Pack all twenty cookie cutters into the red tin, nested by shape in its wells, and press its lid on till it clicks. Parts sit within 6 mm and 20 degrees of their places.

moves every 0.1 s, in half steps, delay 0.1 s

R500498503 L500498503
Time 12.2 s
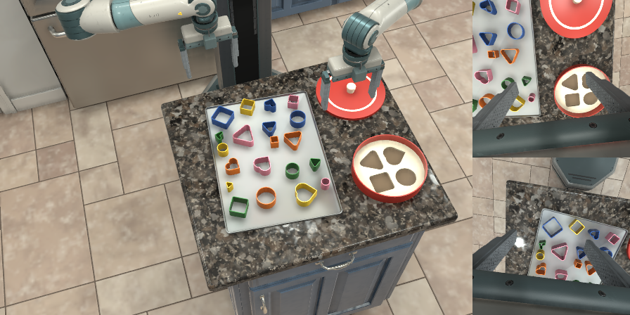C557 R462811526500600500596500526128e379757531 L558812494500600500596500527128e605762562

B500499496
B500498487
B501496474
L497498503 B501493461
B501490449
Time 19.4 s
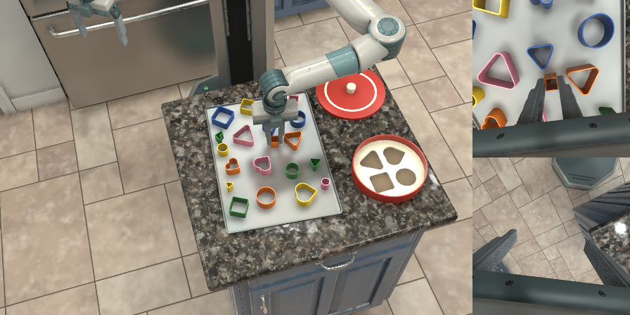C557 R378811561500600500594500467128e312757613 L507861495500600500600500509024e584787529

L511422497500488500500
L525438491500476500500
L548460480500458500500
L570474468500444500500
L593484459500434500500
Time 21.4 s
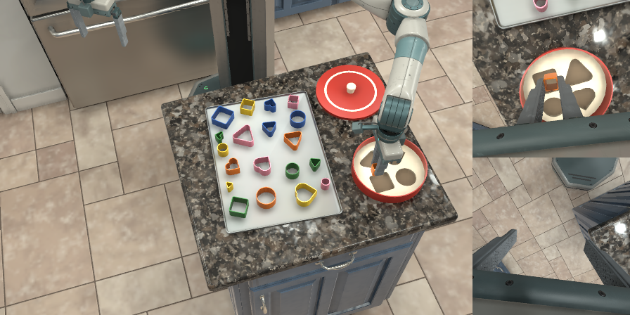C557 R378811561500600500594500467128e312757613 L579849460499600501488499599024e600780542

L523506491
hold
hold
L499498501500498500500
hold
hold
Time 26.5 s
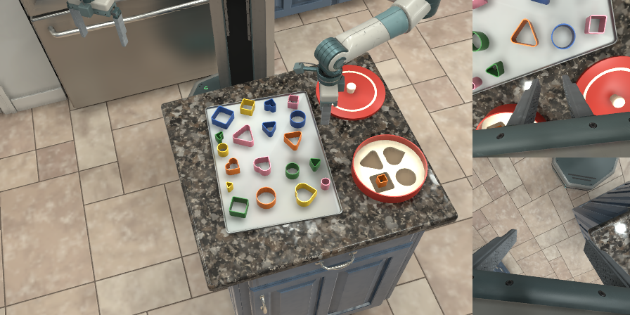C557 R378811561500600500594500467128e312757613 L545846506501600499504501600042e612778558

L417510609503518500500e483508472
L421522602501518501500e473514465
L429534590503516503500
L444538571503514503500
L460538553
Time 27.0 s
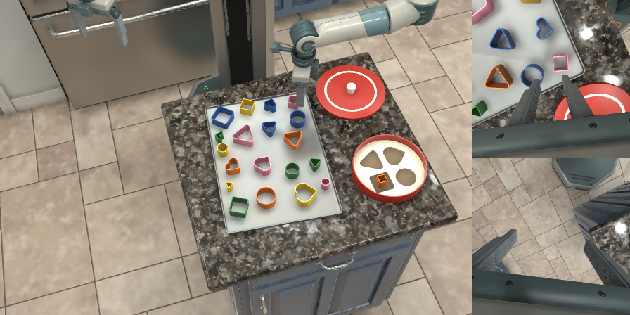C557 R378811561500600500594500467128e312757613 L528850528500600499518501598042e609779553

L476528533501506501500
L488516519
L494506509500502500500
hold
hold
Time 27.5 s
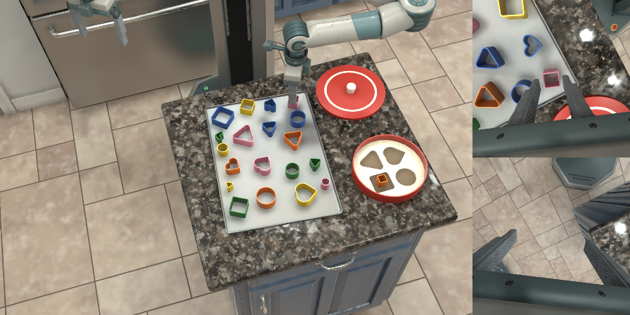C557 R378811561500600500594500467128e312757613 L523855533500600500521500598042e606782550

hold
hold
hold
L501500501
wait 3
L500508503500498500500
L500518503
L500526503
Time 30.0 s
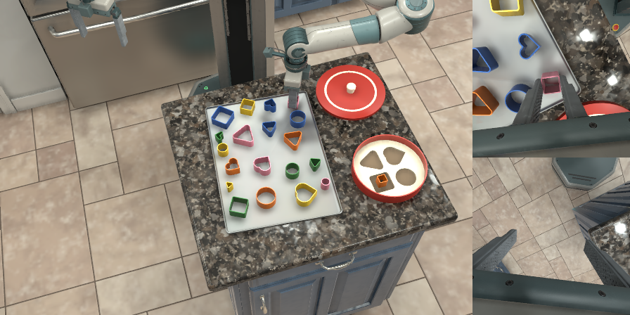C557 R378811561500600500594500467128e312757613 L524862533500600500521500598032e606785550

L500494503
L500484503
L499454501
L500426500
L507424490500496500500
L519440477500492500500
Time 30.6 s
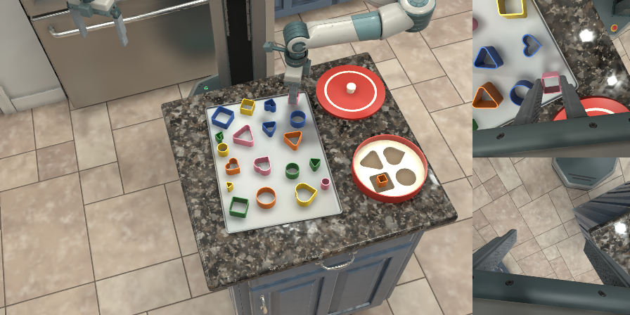C557 R378811561500600500594500467128e312757613 L524854533500600500521500598032e607783550

L538460456500488500500
L554474433500484500500
L571484413500482500500
L583490400499482499500
L590494390499482499500
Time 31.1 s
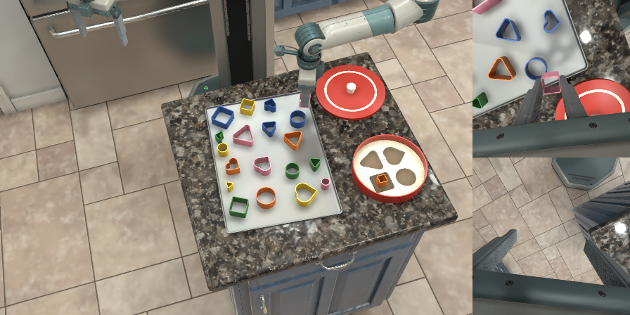C557 R378811561500600500594500467128e312757613 L533847521499600501511499599032e610779555

L593496387499482499500
L595498386499480499500e503490500
L593498387497480497500e496492493
L592498386497480497500
L592498386497480497500
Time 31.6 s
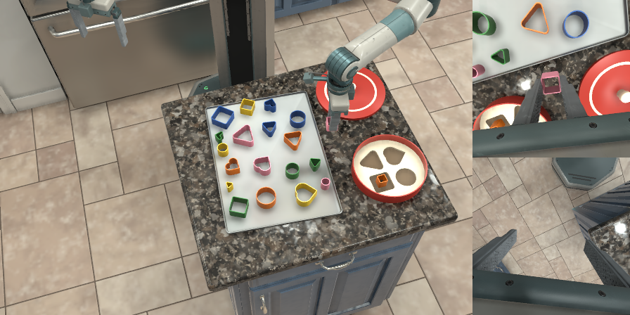C557 R378811561500600500594500467128e312757613 L552847497499600501497498600032e612778558

L592498386497482497500
L593498384496482499500
L592502386496482499500
L592506388497480497500
L581512400497482497500
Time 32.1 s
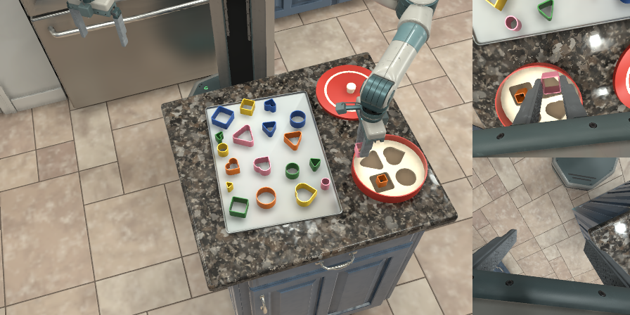C557 R378811561500600500594500467128e312757613 L570847476499600501485499599032e608778552

L570516414497484497500
L550516437497488497500
L535514459497490497500
L518508479
L507502490
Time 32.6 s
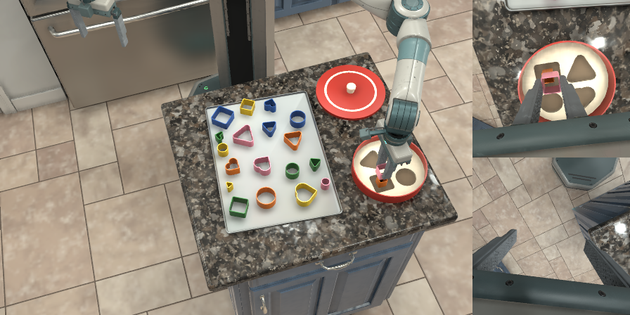C557 R378811561500600500594500467128e312757613 L584851458499600500474499597032e600780543

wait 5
L497496503
hold
hold
L497504503
L497514503
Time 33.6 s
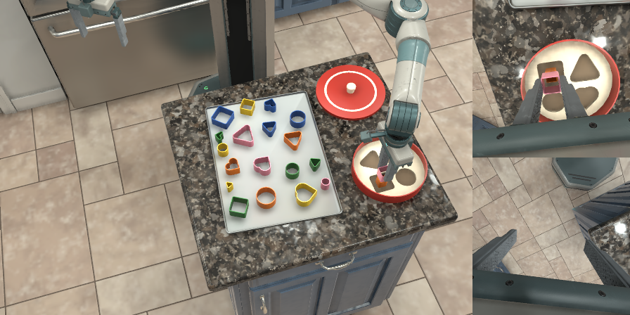C557 R378811561500600500594500467128e312757613 L584851457500600500473500596032e599781542

L497526503
L499534501
L500538503
L500538503
L499530504
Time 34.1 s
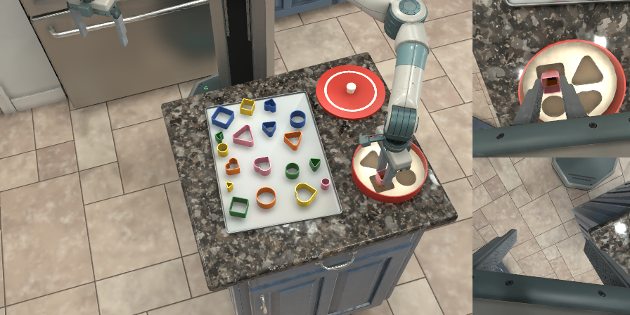C557 R378811561500600500594500467128e312757613 L584857457500600500473500596032e599783541

L497522503
hold
L497504503
hold
hold
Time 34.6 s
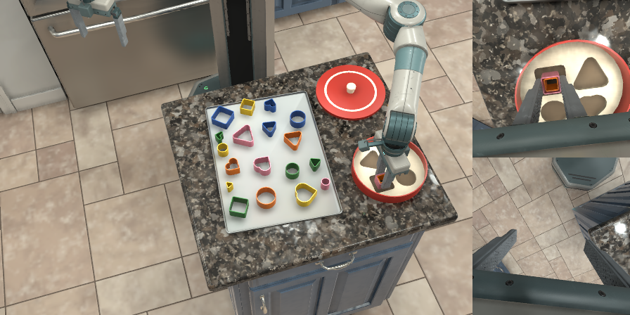C557 R378811561500600500594500467128e312757613 L584861457500600500473500596032e598784541

hold
L500498503500500500510
L500498503500500500506
hold
hold
L497494503
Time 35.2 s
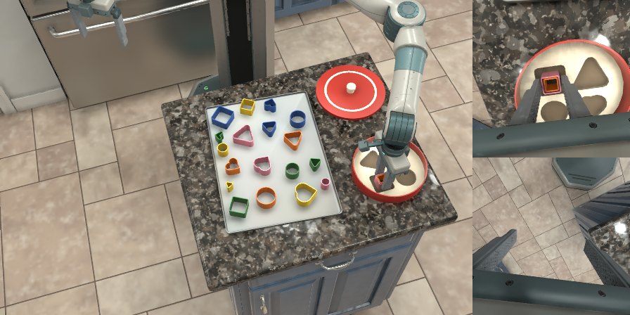C557 R378811561500600500594500467128e312757613 L584862457500600500473500596038e598784541

L497490503
L499472501
L500446503
L493430507500502500500
L483430514500504500500
L466444529500508500512
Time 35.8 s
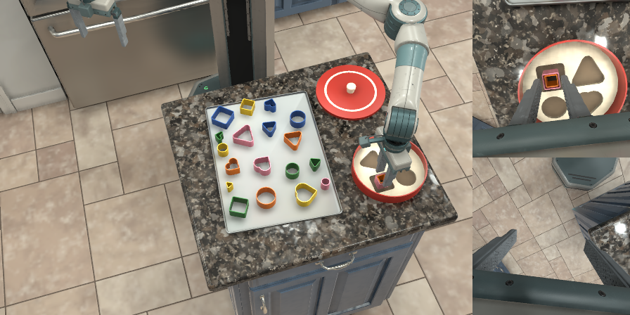C557 R378811561500600500594500467128e312757613 L584857457500600500473500596038e599782541

L447458543500512500500e517480517
L424472558500516500500
L408480569500518500500
L398488579501518501500
L392492582501518501500
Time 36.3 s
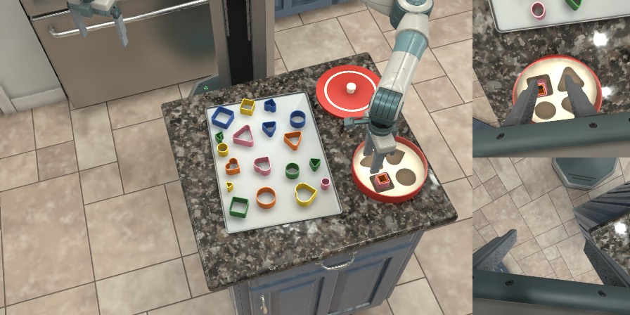C557 R378811561500600500594500467128e312757613 L573847465500600499482501598050e603779546

L392496585501518501500
L389498585501518501500
L389500585503518500500
L389500585503518500500
L389498585501518501500
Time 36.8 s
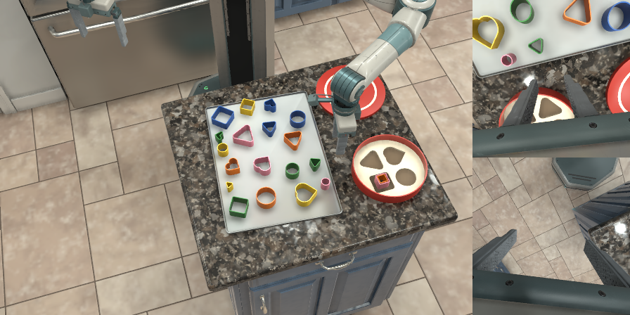C557 R378811561500600500594500467128e312757613 L551846482500600499495501600050e605779548

L389498585501518501500e474504472
L389498585501518501500e473500468
L389498585501518501500
L391498584501518501500
L391498584501518501500
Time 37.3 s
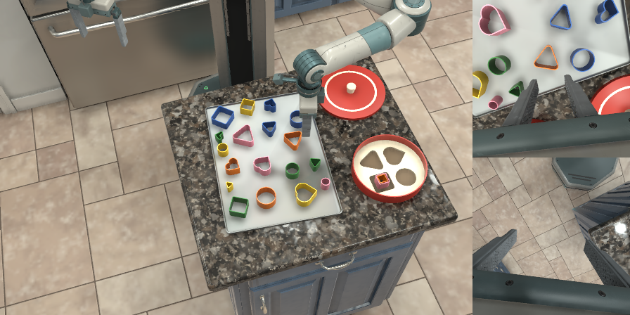C557 R378811561500600500594500467128e312758613 L530847497501600499506501600050e601780543

L391498584501518501500
L391498584501518501500
L391502584501518501500
L391512584501518501500
L398522579501518501500
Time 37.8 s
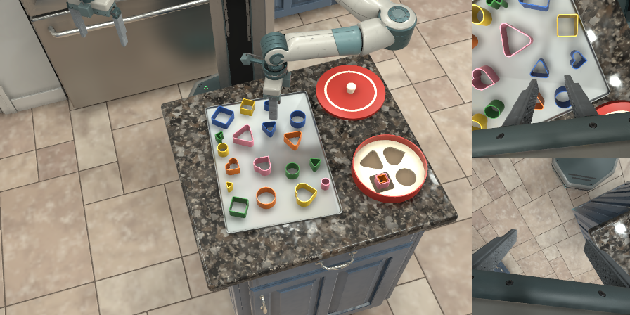C557 R378811561500600500594500467128e312758613 L506847515500600499520501598050e589782532

L412534571503516500500e416526449
L430538558501514501500e430528463
L450536540501510501500e447522474
L469528526e467518485
L486516514500504500500e483512492
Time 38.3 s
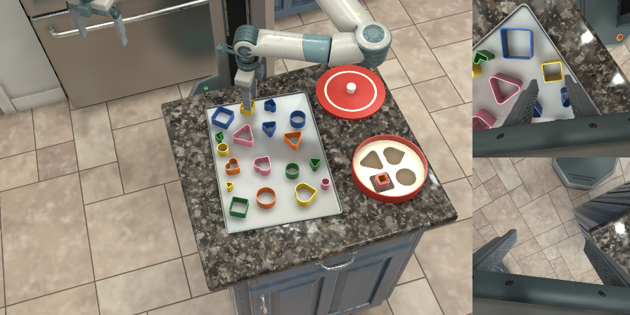C557 R378811561500600500594500467128e312757613 L488853528500600500531500595050e572787522

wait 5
L501500501
hold
hold
hold
L504508501500498500500
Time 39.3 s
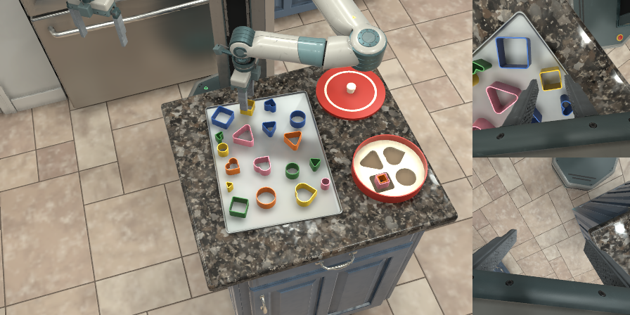C557 R378811561500600500594500467128e312757613 L486855530500600500533500595050e570788521

L504518501500496500500
L504528501
L501530501
L501526501
L500518503
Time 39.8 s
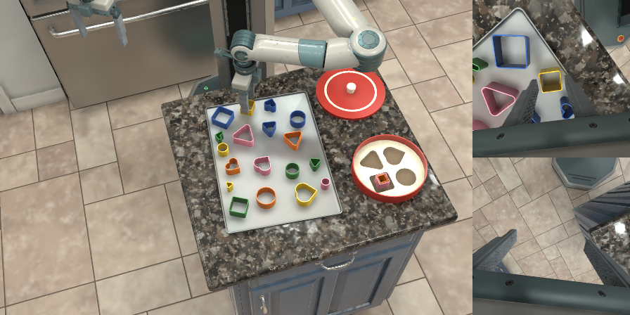C557 R378811561500600500594500467128e312757613 L487859529500600500531500595050e571791522

hold
hold
hold
L501500501500500500490
hold
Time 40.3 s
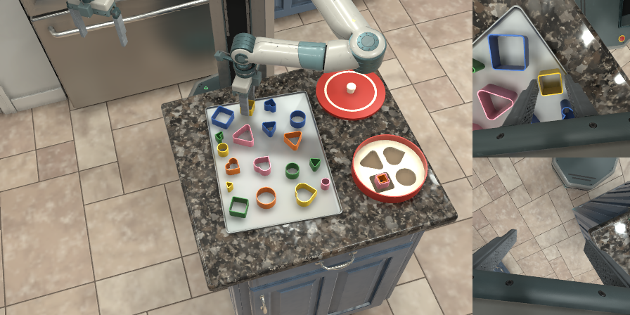C557 R378811561500600500594500467128e312757613 L487862529500600500531500595050e571792522

hold
hold
L500500503500500500494
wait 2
L500494503
L500484503
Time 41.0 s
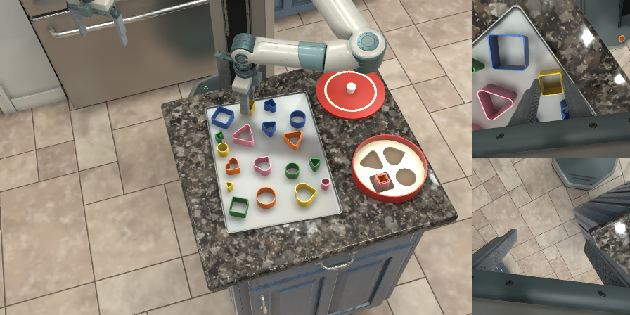C557 R378811561500600500594500467128e312757613 L487862529500600500531500595040e571792522

L500454500
L503426500
L513424493500496500500
L527440484500492500500
L549460467500488500500
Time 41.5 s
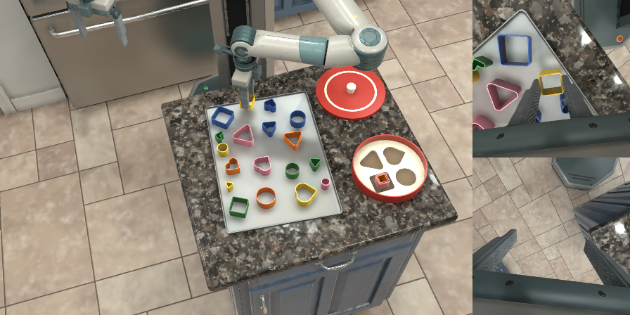C557 R378811561500600500594500467128e312757613 L487853529500600500531500595040e571787522

L571474450500484500500
L592484434500482500500e586480553
L608490424500482500500e587476560
L616494415500482500500
L619496415499480499500
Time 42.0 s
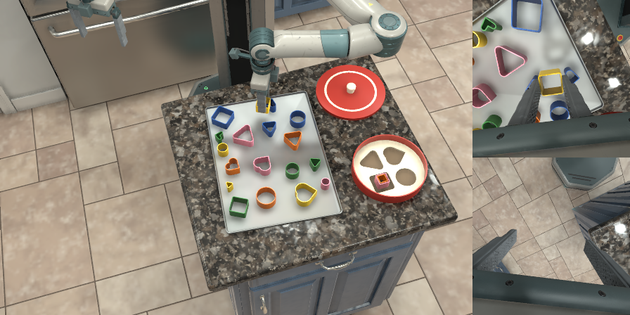C557 R378811561500600500594500467128e312757613 L499847520500600501521499598040e586783530

L620498413499480499500
L620498413499480499500
L620498413499482499500
L620498413497482500500
L620498413497480500500
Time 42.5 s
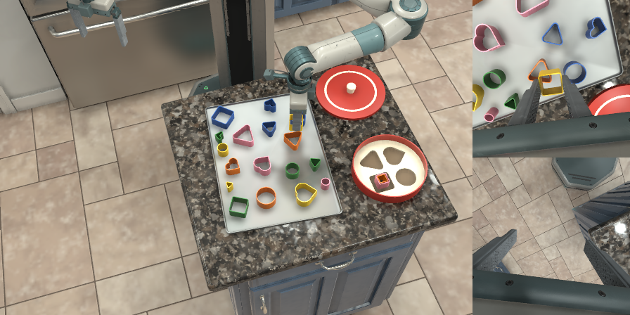C557 R378811561500600500594500467128e312757613 L526847500500600501507499600040e600780542

L619498415497480497500
L619498415497480497500
L619498415497482497500e506492506
L618498414499482499500
L618498414499482499500
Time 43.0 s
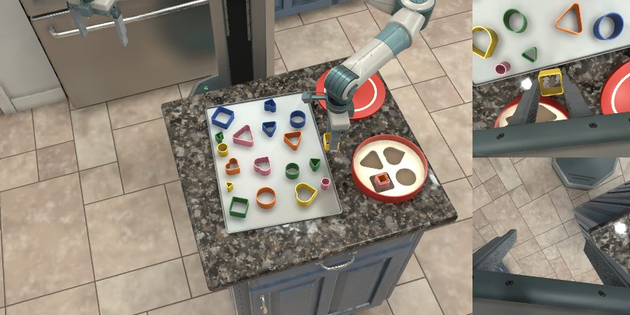C557 R378811561500600500594500467128e312757613 L551847482500600501493499600040e605780548

L618500414499480499500
L616504415497480497500
L605510424497482497500
L590516437497484497500
L564516454497488497500
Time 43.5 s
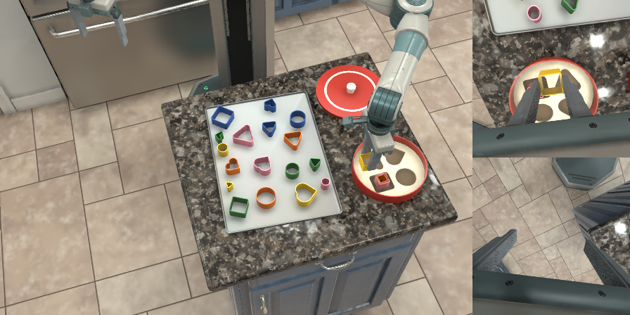C557 R378811561500600500594500467128e312757613 L575848464499600501479499598040e602780545

L542514468499490499500
L521508484
L507502493499498499500
hold
hold
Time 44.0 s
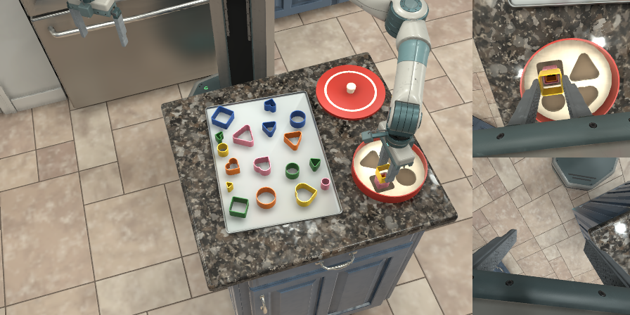C557 R378811561500600500594500467128e312757613 L585851457500600500473499596040e599781541

hold
hold
hold
L494496503
hold
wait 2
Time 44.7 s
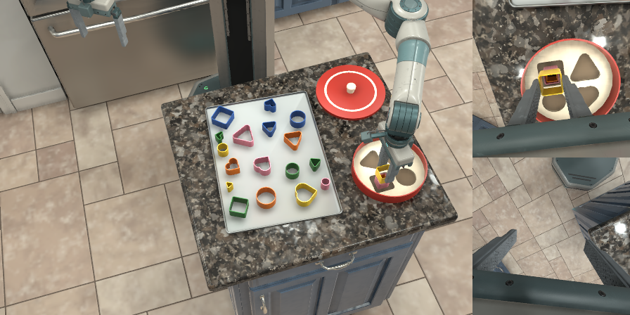C557 R378811561500600500594500467128e312757613 L584851457500600500473500596040e599781541

hold
L500506503
L499514504
L499526504
L499534504
L499540504
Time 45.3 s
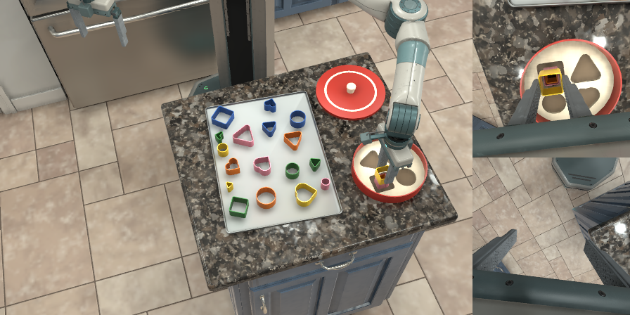C557 R378811561500600500594500467128e312757613 L584853457500600500473500596040e599782541

L499538501
L499530501
L499522501
hold
L499504504
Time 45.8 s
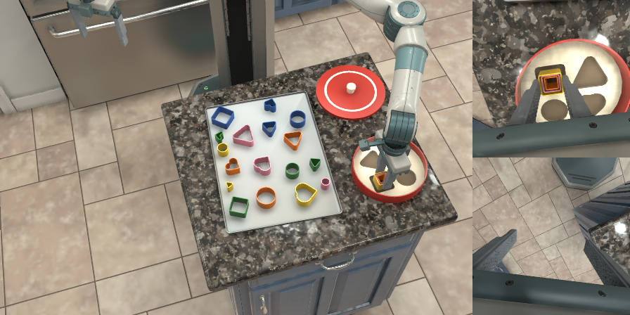C557 R378811561500600500594500467128e312757613 L584861457500600500473500596040e598784541

hold
hold
L499500504500500500510
L499500504500500500506
hold
